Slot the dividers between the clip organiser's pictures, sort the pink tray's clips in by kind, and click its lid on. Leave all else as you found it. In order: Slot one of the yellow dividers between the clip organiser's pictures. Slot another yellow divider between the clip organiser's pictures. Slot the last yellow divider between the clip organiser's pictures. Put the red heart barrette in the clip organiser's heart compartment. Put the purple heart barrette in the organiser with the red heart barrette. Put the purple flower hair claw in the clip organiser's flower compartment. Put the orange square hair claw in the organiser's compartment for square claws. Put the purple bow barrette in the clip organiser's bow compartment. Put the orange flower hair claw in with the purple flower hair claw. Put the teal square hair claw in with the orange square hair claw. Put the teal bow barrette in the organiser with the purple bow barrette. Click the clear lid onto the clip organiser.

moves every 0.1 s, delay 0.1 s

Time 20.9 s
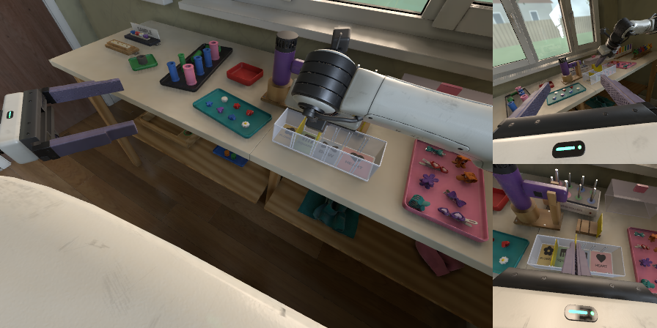C551 R548583350537571560585500447002e586539270 L442560335588507548547506412128e398597241 E525552

R500514500
R500518500
R500519500
R500518500
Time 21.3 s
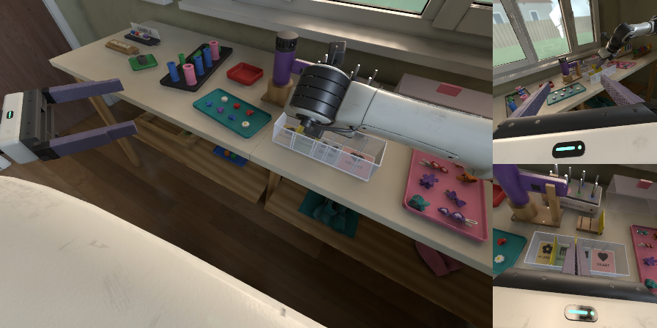C551 R548589350537571560585499447002e586543269 L442560335588507548547506412128e398597241 E525552

R500514500501500500516
R499508500
hold
hold
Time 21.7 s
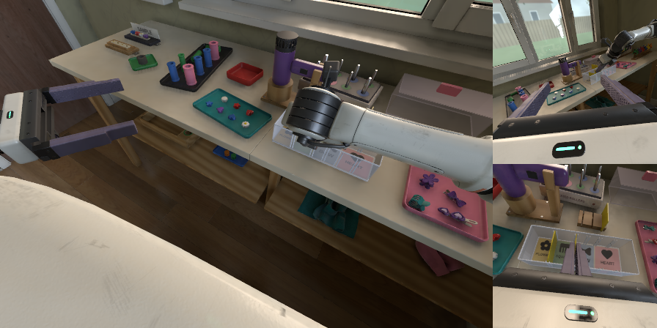C551 R548594350537570560585500447014e586545269 L442560335588507548547506412128e398597241 E525552

hold
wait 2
R500486500
R501472500
R506465502
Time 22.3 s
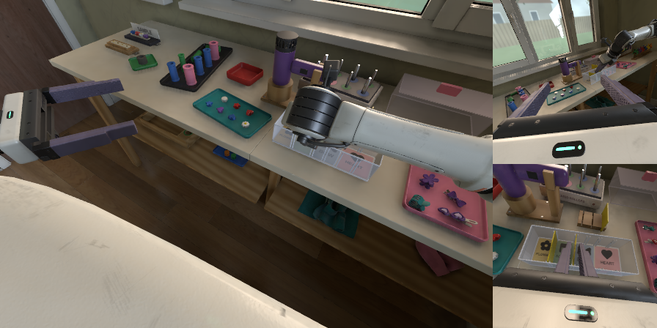C551 R548592350538570560585500447018e586544269 L442560335588507548547506412128e398597241 E525552

R514466506
R528478513500501500500
R541491519500502500500
R548497522500502500500
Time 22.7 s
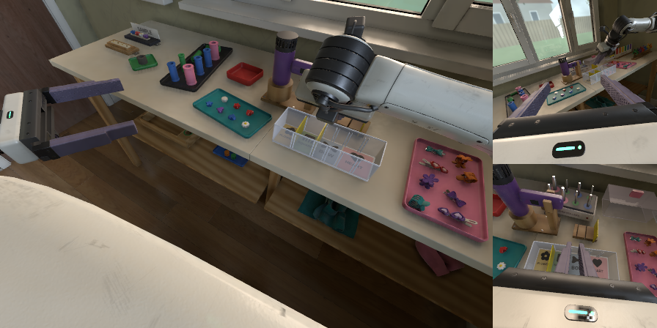C551 R554579353538570560585500447018e589537268 L442560335588507548547506412128e398597241 E525552

R549498523500502500500
R547499522
R543500520500501500500
R530505513
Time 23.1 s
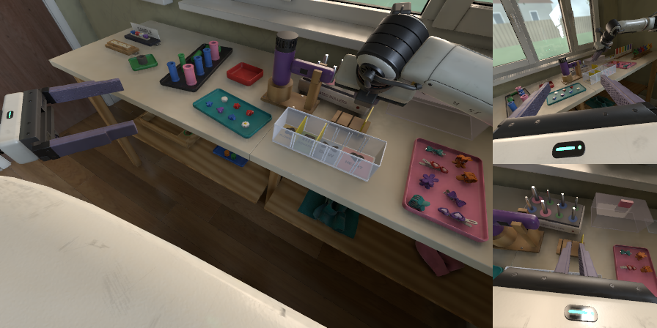C551 R575578363539571559583500445018e595536264 L442560335588507548547506412128e398597241 E525552

R517509507
R507510503
R502507501
hold
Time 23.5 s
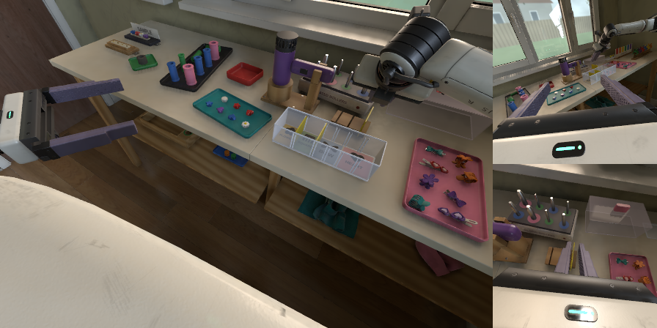C551 R584581367540571558583500444018e597538263 L442560335588507548547506412128e398597241 E525552

R499501500
hold
hold
R499512499
R499523499
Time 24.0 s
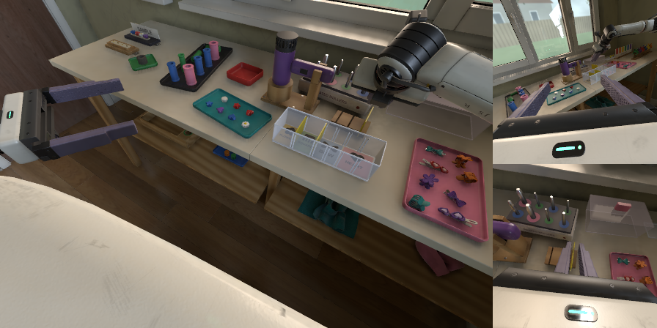C551 R584582367540571558583500444018e597538263 L442560335588507548547506412128e398597241 E525552

R500527500e500511498
R500524500e500508498
R499514500
hold
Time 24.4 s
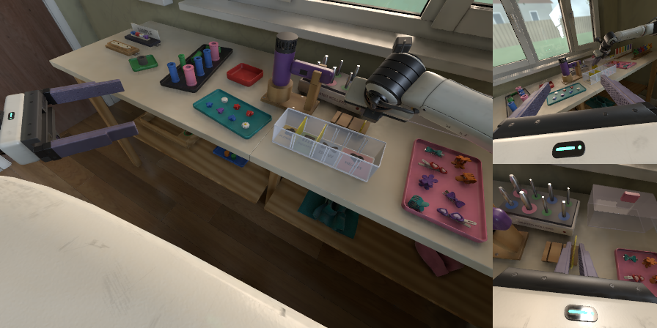C551 R584593367540571559583500444018e596543263 L442561335588507548547506412128e398597241 E525552

hold
R500499500500500500482
hold
hold
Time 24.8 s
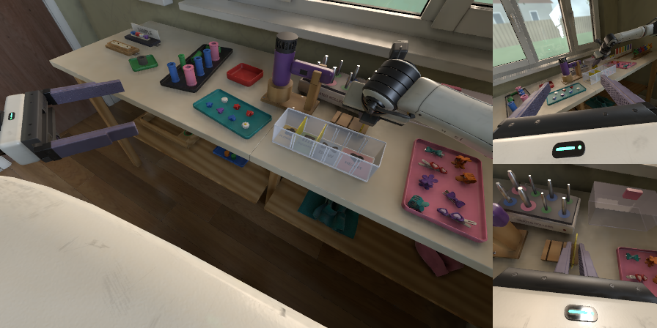C551 R584594366540571558583500444018e596544263 L442561335588507548547506412128e398597241 E525552

hold
hold
hold
R500487500
R500473500
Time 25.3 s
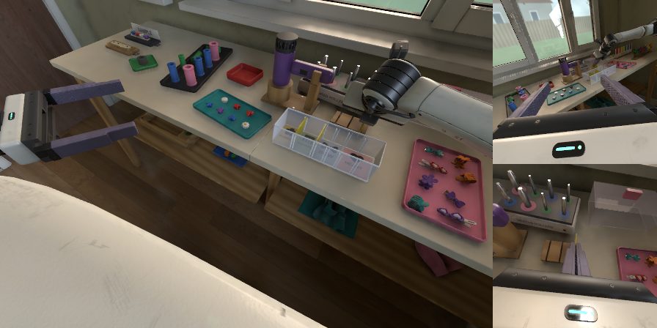C551 R584593366540571558583500444002e596544263 L442561335588507548547506412128e398597241 E525552

R499463498
R496462495
R486468484
R475478473500499500500
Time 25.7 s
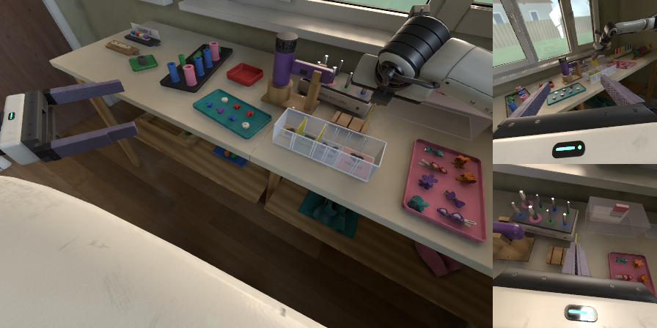C551 R582578365540571559583500444002e597537263 L442561335588507548547506412128e398597241 E525552

R469486466
R467493463500499500500
R467498463500498500500
R470502466
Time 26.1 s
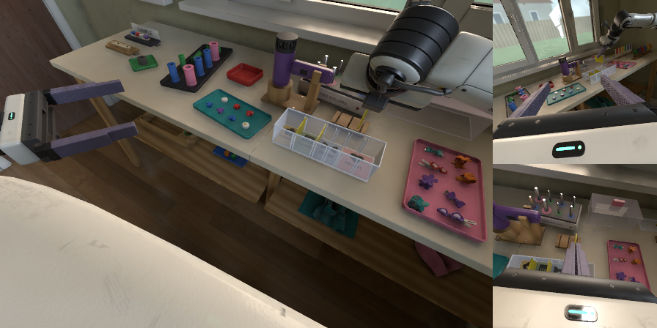C551 R568572350538570560584500446002e600534261 L442561335588507548547506412128e398597241 E525552

R480509477
R490515490499500501500
R497514497
R500508499
